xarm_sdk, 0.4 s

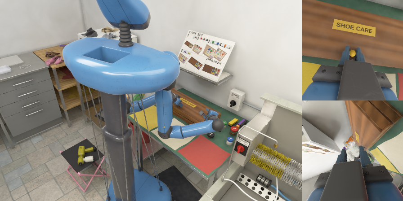R 376 -371 1042, 78 54 -32, -45 12 -88, 41. L 474 -126 965, 65 -19 -74, -28 -96 0, 22. Base. Camera -844 -687 1949, 70 44 -56, 53 -85 0
right.set_servo_cartesian([375.9, -371.3, 1041.7, -110.0, 20.0, -62.1])
right.set_gripper_position(366)
left.set_servo_cartesian([473.8, -126.1, 964.6, 179.8, -42.5, -16.1])
left.set_gripper_position(197)
base.move(0.0, 0.0, 0.0)

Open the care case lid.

right.set_servo_cartesian([375.4, -370.4, 1042.2, -110.0, 20.0, -62.1])
left.set_servo_cartesian([475.8, -125.6, 975.5, 180.0, -39.4, -16.0])
left.set_gripper_position(151)
base.move(0.1, 0.1, 0.0)
